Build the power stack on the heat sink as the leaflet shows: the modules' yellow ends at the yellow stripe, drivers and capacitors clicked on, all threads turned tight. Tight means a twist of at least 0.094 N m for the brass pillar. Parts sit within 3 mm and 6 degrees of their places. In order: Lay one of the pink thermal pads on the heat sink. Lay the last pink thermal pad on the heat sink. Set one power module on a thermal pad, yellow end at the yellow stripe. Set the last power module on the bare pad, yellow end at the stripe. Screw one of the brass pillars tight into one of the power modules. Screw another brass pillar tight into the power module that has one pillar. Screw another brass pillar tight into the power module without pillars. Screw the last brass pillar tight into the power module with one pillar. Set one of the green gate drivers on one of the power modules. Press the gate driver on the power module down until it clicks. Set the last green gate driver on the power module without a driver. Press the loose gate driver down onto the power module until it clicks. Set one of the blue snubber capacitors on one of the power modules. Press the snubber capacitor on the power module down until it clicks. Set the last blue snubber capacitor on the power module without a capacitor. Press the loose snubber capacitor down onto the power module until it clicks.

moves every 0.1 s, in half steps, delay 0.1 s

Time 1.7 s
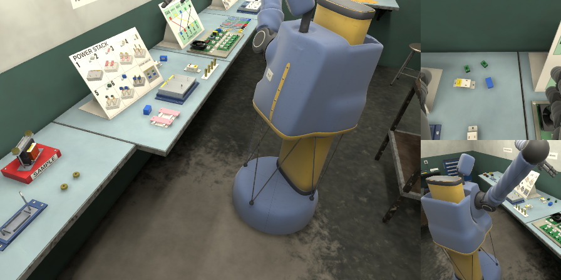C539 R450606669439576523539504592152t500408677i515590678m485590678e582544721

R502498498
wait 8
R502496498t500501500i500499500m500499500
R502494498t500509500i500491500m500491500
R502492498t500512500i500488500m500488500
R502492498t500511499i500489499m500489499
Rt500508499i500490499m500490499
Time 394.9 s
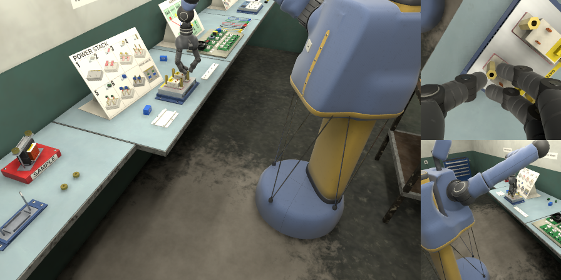C539 R472665591500600499404500471005t500483676i515517678m485505674e516551686

R497498495500402502500m500509503e504482488
R499498496500400500500i500500501
R499496496500398500500m500503501
R499496492500398500500i500499500e500484486
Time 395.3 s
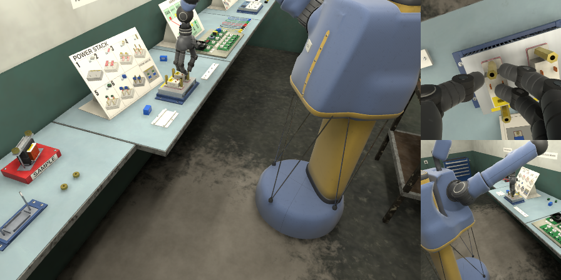C539 R471666590500600500443500418016t500480676i515520678m485517677e517546683

R499496492500398500500e503478482
R501496492500398500500m500501500e502480484
R501498492500400502500e504484488
R503498492500400502500e504482486
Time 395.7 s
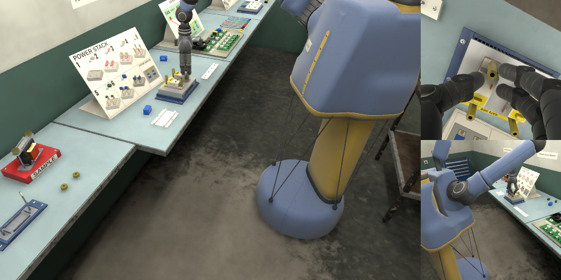C539 R470665589501600500513500401016t500480676i515519678m485518678e518542680

R505498493500400500500e502482484
R505496493500400500500e504480486
R505496493498398500500e506480487
R507498495500398500500e506482487
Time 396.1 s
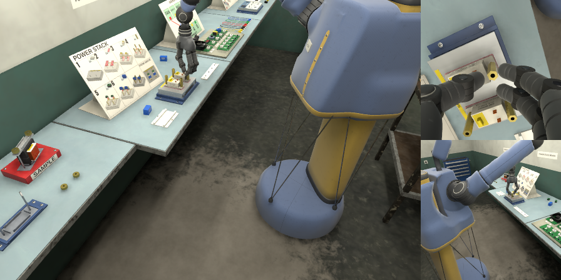C539 R470665587500600500575500434016t500480676i515519678m485519678e519537677

R509496495500398500500
R509496495500396500500e506480487
R509496497498398500500e510476487
R508496499500400500500e510476487
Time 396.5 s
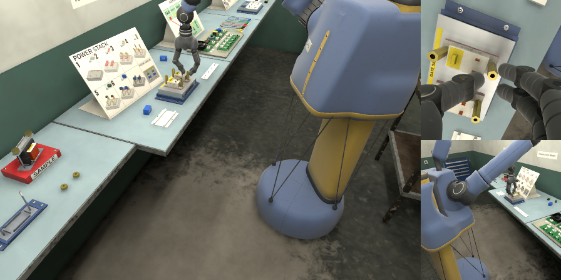C539 R471665587500600500600500503016t500480676i515519678m485519678e521533673

R508498499500400502500e510480489
R508498501500398500500e510480489
R508496501498400500500e510480489
R508498503498400500500e510480489
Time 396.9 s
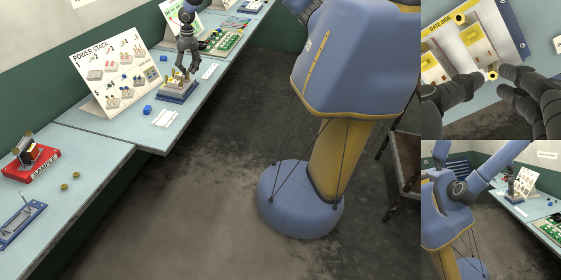C539 R473665587500600500573500569016t500480676i515519678m485519678e523527670

R506496503500398500500e510480489
R506496503500398500500
R505498505500400500500e510480485
R503498505498400500500
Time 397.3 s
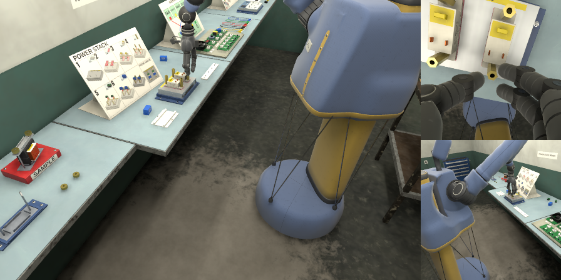C539 R474665588500600500508500600016t500480676i515519678m485519678e526522668

R501496504498400500500e511478483
R499498504500410500500e503494494
R500498502500428502500e491520519
R500498502500454502500e485534530
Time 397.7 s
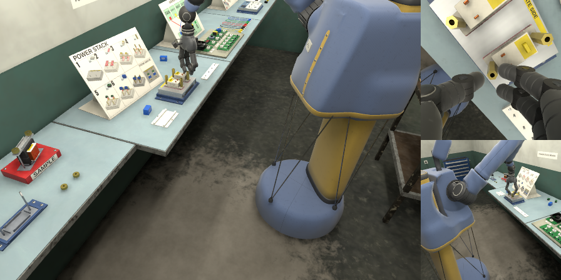C539 R474665589500600500442500582016t500480676i515519678m485519678e528518665

R500498502500478500500
R502498498
hold
hold
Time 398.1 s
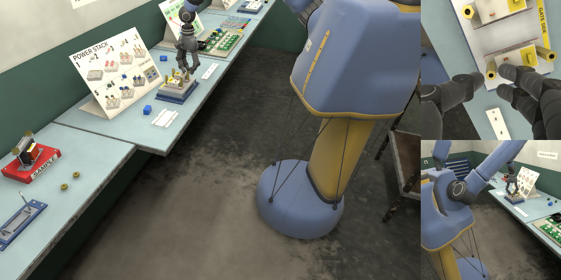C539 R473666590500600500426500567016t500480676i515519678m485519678e527521668

hold
R502498500500504500500t500503500i500496500m500497500e492516511
R502498498500508500500t500504500i500495500m500496500e489524519
R502498498500508500500t500504500i500495500m500496500e487528520
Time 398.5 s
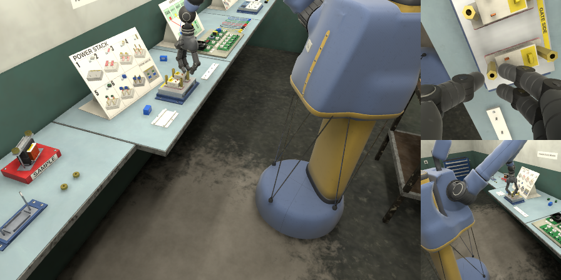C539 R473665590500600500427500568015t500481676i515518678m485518678e526522669

R503498496500508500500t500504500i500495500m500496500e487528518
R503500496500510500500t500504500i500500499m500496500e487528518
R503500496500512500500t500501500m500496500e487528516
R502500498500512500500t500499500m500496500
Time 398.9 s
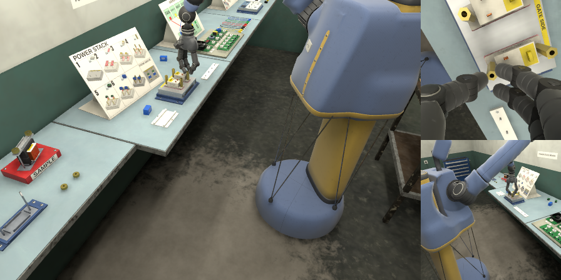C539 R473666590500600500431500572007t500485676i515514679m485514678e524527673

R502502498502516500500m500495500
R502500498502520500500i500501500m500499500
R503498496500530500500t500510496i500494498m500495497
R503496494500556502500t500517493i500489496m500490495
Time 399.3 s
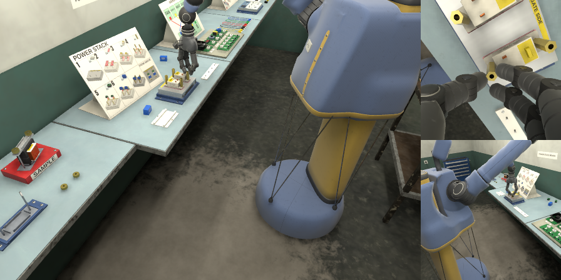C539 R473666590500600500439500579006t500484677i515515677m485509678e523529674

R503496492500582502500t500513495i500491497m500493497
R501496492502596500500t500514493i500489496m500494497e487524508
R499496494500598500500t500516492i500487494m500495497e489522506
R499496494502600500500t500519490i500484493m500493496
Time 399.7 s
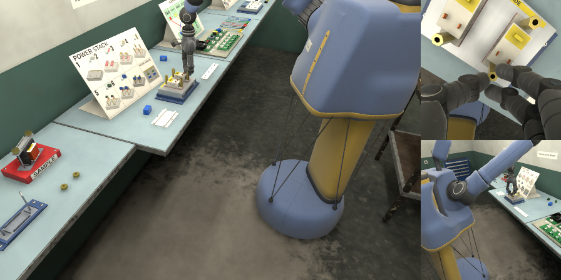C539 R474666588500600500488500599000t500488676i515514677m485502674e521533676

R499496494500604500500t500522489i500482492m500491496
R497496495500604500500t500524487i500480491m500490495e486528510
R496496497500604500500
R496496497502604500500t500524487i500479491m500490495e489524506
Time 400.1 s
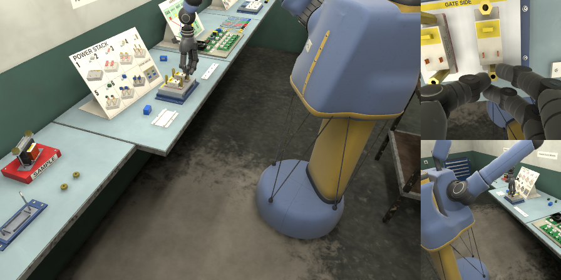C539 R473666587500600500557500582000t500489675i515514677m485499673e519538678

R496496497502604500500
R496496497502604500500e491522507
R496496499500604500500i500478490
R496496499500604500500
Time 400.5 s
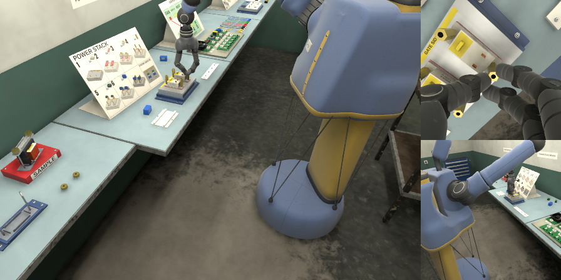C539 R472667587500600500598500521000t500489675i515514677m485499673e517543679

R498496502502604500500e492524511
R498496502502602500500
R498496502502602500500e494520509
R500496502500604500500
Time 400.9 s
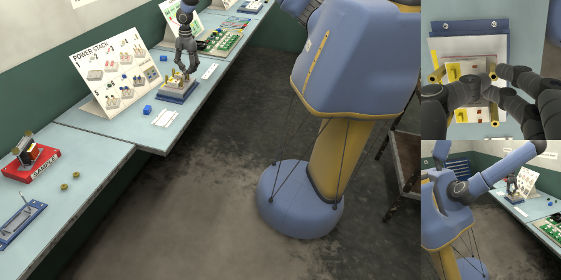C539 R471667588500600500586500449000t500489675i515514677m485499673e515547681

R500496502500604500500
R500496502502604500500e494522511
R501496504502602500500
R502496502502600500500e498518514
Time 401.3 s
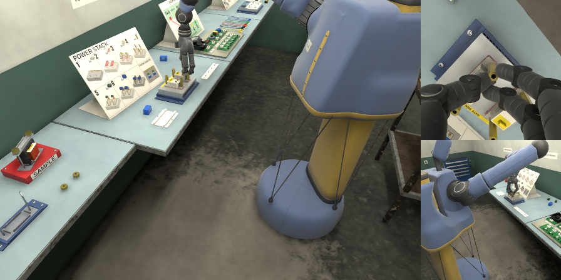C539 R470667589501600500528500404000t500489675i515515677m485499673e515552684

R504496503500600500500
R504494503502600502500e498518512
R504496501502600502500
R504496501500600500500e498516510
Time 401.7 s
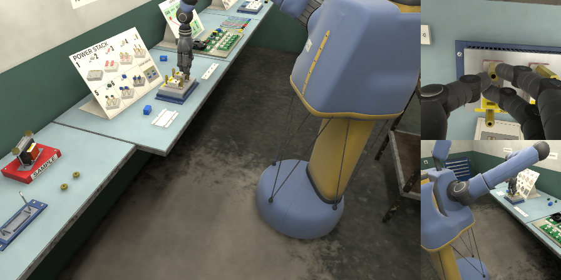C539 R471667590500600500458500409000t500489675i515515677m485499673e514556686

R504496501500600500500
R504496499500594500500e499510506
R504496499500574500500e507484497
R502496498500554500500e512462490
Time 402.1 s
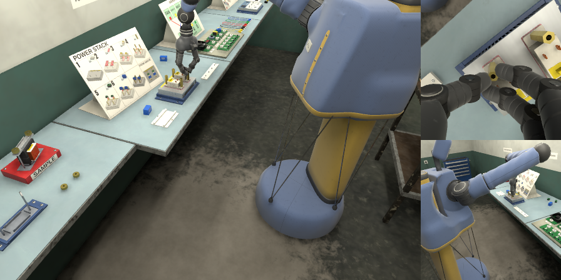C539 R472667591500600500409500458000t500489675i515514677m485499673e514558688

R502494498502544500500
R500494498502538500500
R500496498500522500500
hold
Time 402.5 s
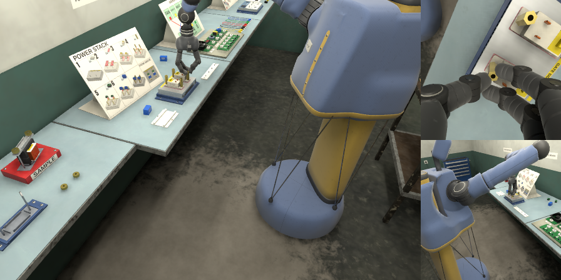C539 R472667591500600500400500491000t500489675i515514677m485499673e515554686

R502498498500500500500
hold
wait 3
Rt500522488
R502496498t500511495i500489496m500496498e502494498
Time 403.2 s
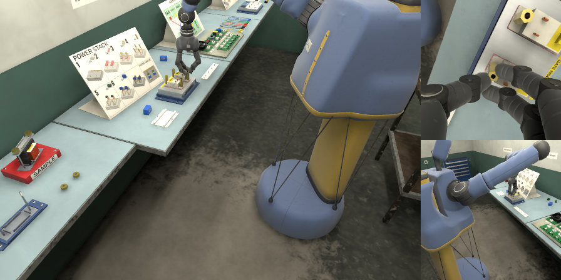C539 R473667590500600500400500494000t500489675i515514677m485499673e515554687

R502494498t500499500i500500501m500501500e505484495
Rt500498500i500501500m500502500e506478491
R502494498t500498500i500502500m500503500
R502492498t500497499i500504499m500504500e505488497
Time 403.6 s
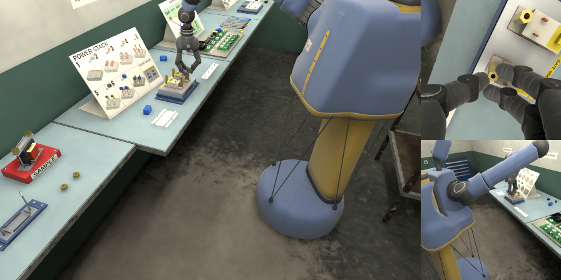C539 R472666590500600500400500494000t500486676i515516678m485500673e516551685

R502488500t500492500i500509500m500515503
R500470500500498502500t500490501i500510500m500517504
R495456505499490504500t500493501i500505500m500515503
R480456521500470514500i500499500m500509502
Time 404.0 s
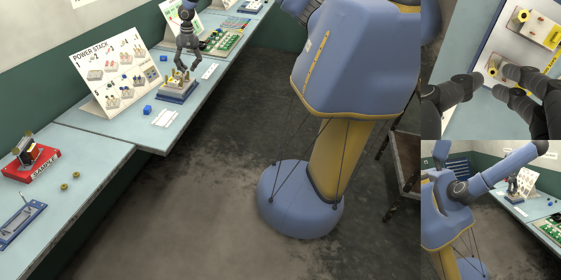C539 R472663591500600500400500493020t500478676i515525678m485515676e518548685

R464468539502448525500m500505501e536484544
R451480551505434533500m500503501e540490553
R447490554509426534500e537506559
R442498558515422533500e529526559
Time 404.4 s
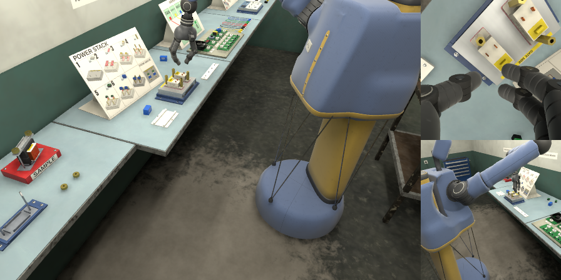C539 R463657600482598498412483456024t500476676i515523678m485521678e525544693

R440502559522422528500
R440506559525424520500
R440506557528426515500e516512529
R440508559531426509500e511508518
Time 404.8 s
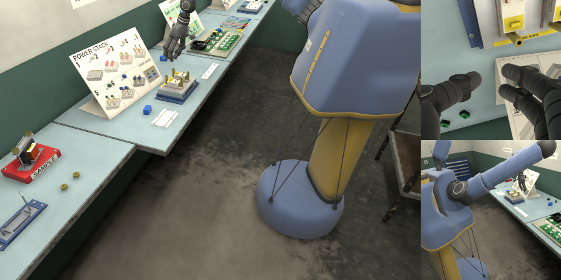C539 R450658612467594498453482414024t500476676i515523678m485522678e530548703

R438508559531424507500e508506513
R438512559532424505500e504508511
R438512559532426505500e501506506
R438514559534426503500e496508499
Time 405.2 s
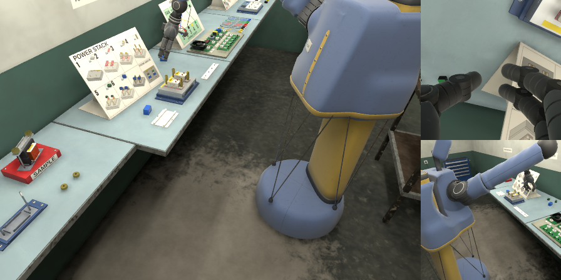C539 R437661625464593500505502400024t500476676i515523678m485522678e532548706

R438514559533426499500e493506495
R438518557532426493500e486504486
R438518559528424486500e476500472
R438520557523426479500e464500456
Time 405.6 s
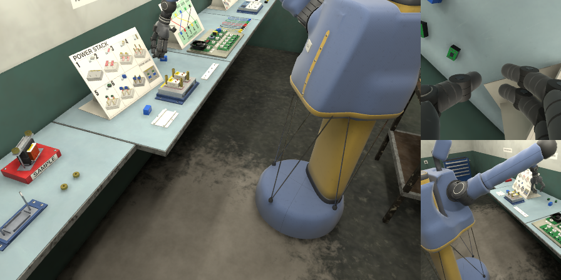C539 R425664636465594502550520416024t500476676i515523678m485522678e531549704

R439522555518426473500e451502438
R441530553513428468500e436512417
R441536551508430465500e423524397
R451540543505440470500e423540401
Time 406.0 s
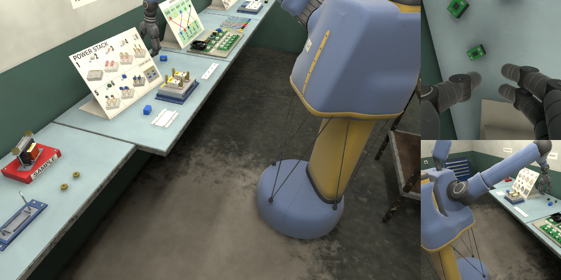C539 R411671650487599500592512462024t500476676i515523678m485522678e521548692

R467538527501462482500e441550436
R488532514501482492500e464548472
R499514504500492498500e481534491
R504500499502498500500
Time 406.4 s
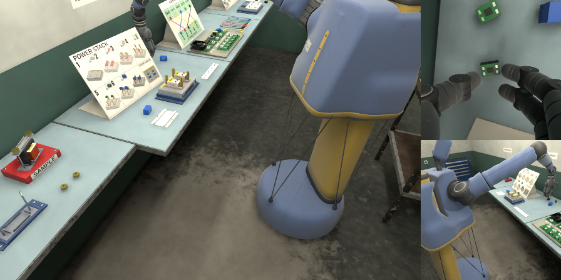C539 R405679656500600499599499486024t500476676i515523678m485522678e510556678

hold
hold
hold
R499508496t500496500i500504500m500505500
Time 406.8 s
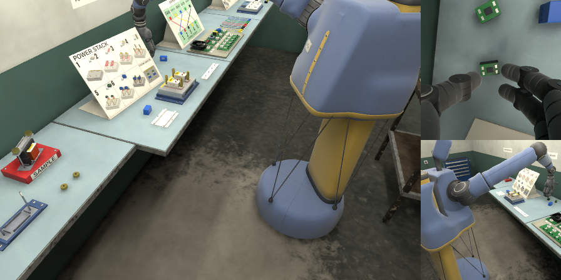C539 R405679655500600500599500486024t500476676i515523678m485522678e510557678

R499518494500502500500t500493500i500506500m500507500e486534500
R499524494e485542504
R502522498e487540506
R503518496e489538504
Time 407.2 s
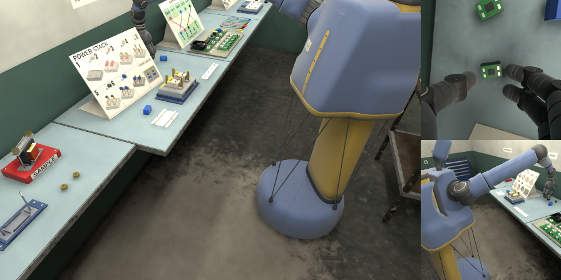C539 R404683655500600500599500485035t500470676i515528678m485528678e508560679

R502516498e491532503
R502508498e492522499
hold
hold
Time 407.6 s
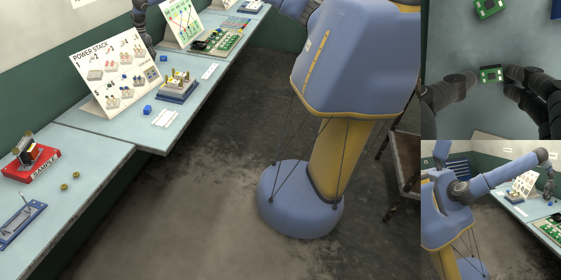C539 R404687655500600500599500485037t500469676i515529678m485529678e508565681

hold
Rt500504500i500497500m500496500
Ri500496500m500495500
Rt500504500
Rt500504500i500496500m500495500
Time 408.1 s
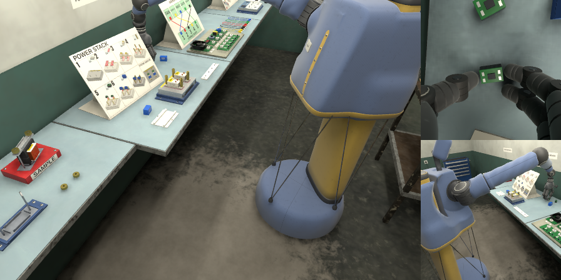C539 R404687655500600500599500485031t500473676i515526678m485525678e508565681

Rt500504500i500496500m500496500
Rt500504500i500496500
Rt500502499i500499499
Rt500507497i500495498m500496498
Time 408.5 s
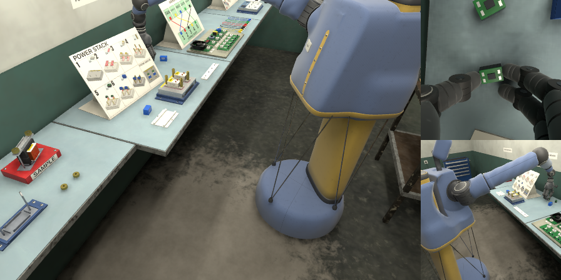C539 R404687655500600500599500485024t500476677i515524678m485521678e508565681

Rt500512495i500491497m500492497
Rt500512496i500489497m500492497
R502492498i500488496m500493498
R505474497500500502500t500510497i500486496e499508504
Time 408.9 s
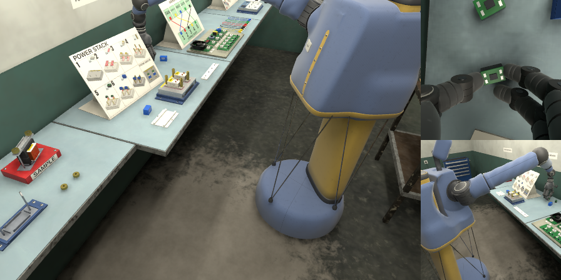C539 R404687655500600500599500485017t500480675i515525678m485514675e508565681

R509448491501498504500i500485496e509504520
R526420478502494511500e527494547
R542400462503488517500t500510497i500484495m500499500e545470560
R561402447504484523500
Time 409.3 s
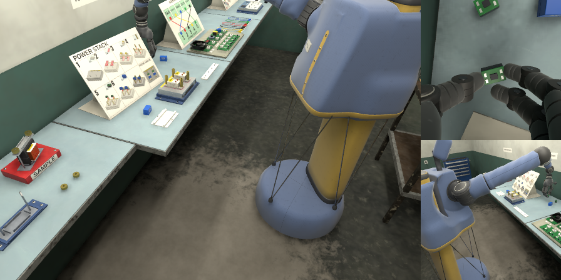C539 R407675652495600501599505488015t500480675i515525678m485511674e511563687

R573418433506480529500
R581436420505476531500t500507498i500487497m500501501
R586446414507472532500t500506498i500488497m500502501
R588456406508470524500t500504499i500490497m500503502e538468526
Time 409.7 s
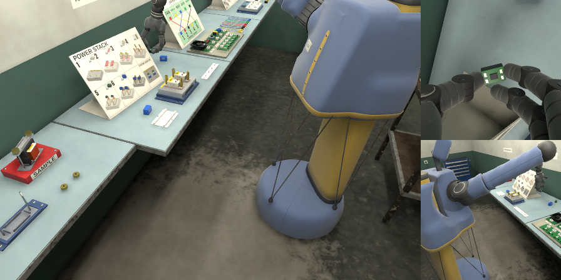C539 R422659637473596502596527504016t500480676i515525679m485511675e526554702

R586462402508468515500t500503499i500491497m500504501e521468505
R583468396507464507500t500501500i500492498m500505502e506470487
R580476393508462501500t500501500i500494498e494474473
R574484388509460497500i500494498e483474457
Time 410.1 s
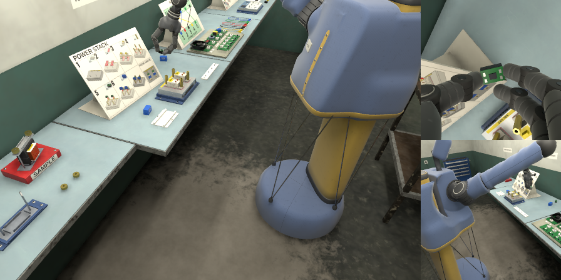C539 R437653620462592501590537525019t500478676i515524679m485515676e531546704

R567492383511456496500e474474445
R554500379510450485500t500502499m500501500e461478427
R540510377512446476500i500496499m500502500e448484405
R518524387512450463500e437496387
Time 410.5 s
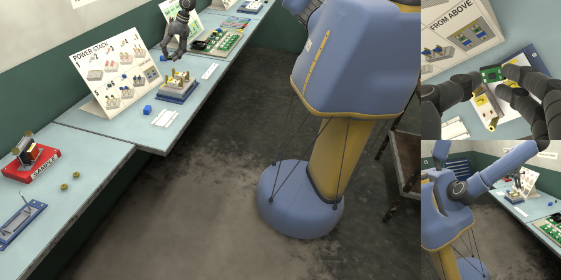C539 R452651593468595496576528559021t500477677i515523678m485517677e526540691

R501536403513454454500t500504498i500494498m500499499e427508369
R493540428511466457500t500507498i500491498m500496499e434520382
R495544457506480473500t500510496i500489496m500494498e454526422
R499534484502490486500t500512496i500487496m500494498
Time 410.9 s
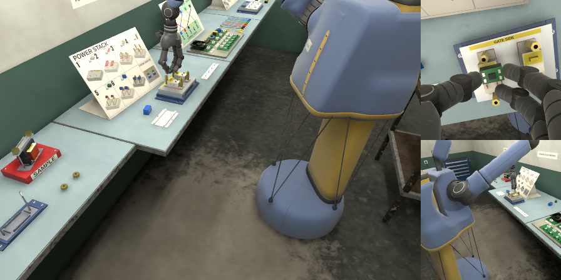C539 R453659575497600500560502580019t500478676i515523678m485516677e513539666

R503514496t500510497
R502500498i500489497m500499500
Rt500507498m500501501
Rt500505498i500491497m500503501
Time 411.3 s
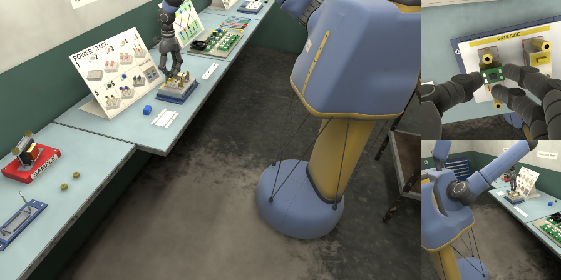C539 R453663574500600500558500582016t500479676i515524679m485511675e510542661

Rt500503499i500492497m500504501
Rt500501500i500494498m500505501
R503498496502502500500m500504501
R503500494504504499500t500504499i500492498m500501501
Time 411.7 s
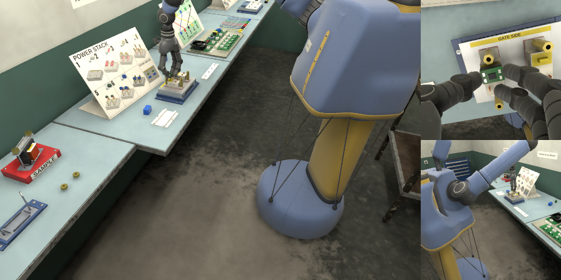C539 R452663574500600500558500582020t500477677i515524678m485516676e510542661

R503502494506504499500t500506498m500499500
R501504494
R501504496
R502506498502500500500t500505499i500493498
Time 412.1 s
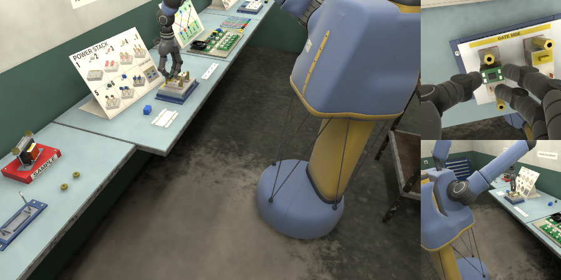C539 R452664573501600503560497580020t500478677i515523678m485516677e509542658

R504506499t500504499
R503508496
R503506496t500503499i500494498m500501500
R502508498t500502499i500495499m500502501
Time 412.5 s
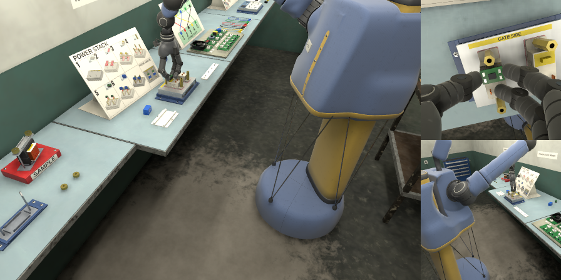C539 R452666573501600504560497580019t500478677i515524678m485516677e508543657

hold
Rt500503499i500493498m500500501
Rt500505499i500492498m500499500
hold
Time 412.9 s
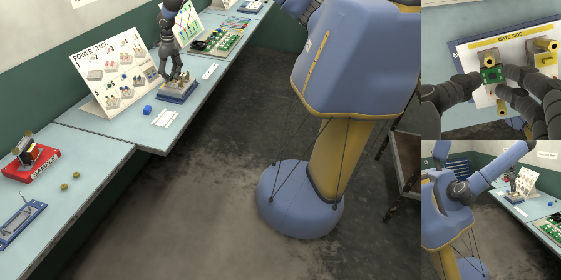C539 R452667573501600504560496580020t500477677i515524678m485516677e508543657

Ri500493498
Rt500502499i500494498m500501500
R502492498i500495498m500502500
R502484498t500501500i500495499
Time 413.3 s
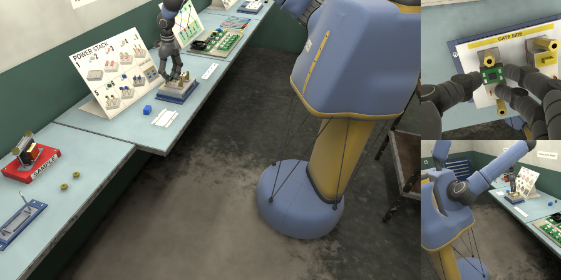C539 R452667573501600504560496580020t500478677i515524678m485516677e508543657

R502478498
R502480498t500505498i500493498m500499499
R502486498t500506498
Rt500505498i500494498m500499500
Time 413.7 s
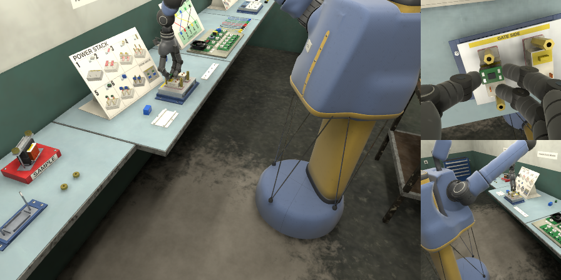C539 R453664573501600504560497580021t500477677i515523678m485517677e509542657

Rt500505498i500493498m500499500
Rt500507498i500492498m500498500
Rt500506498
R504498499500500502500
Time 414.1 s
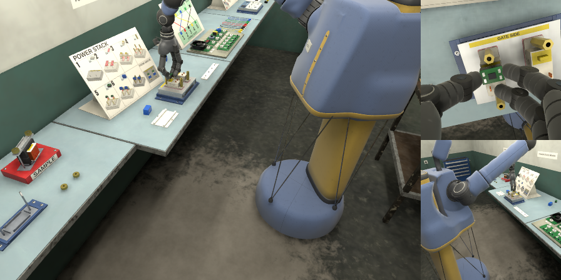C539 R452663573501600504560497580019t500478677i515524679m485515677e509542657

R504500499501500506500t500504499i500493498
R504500499503500509500t500503499i500494498m500501500
R504500499503500509500m500502501
R504502499501498508500t500502499i500495498m500503501
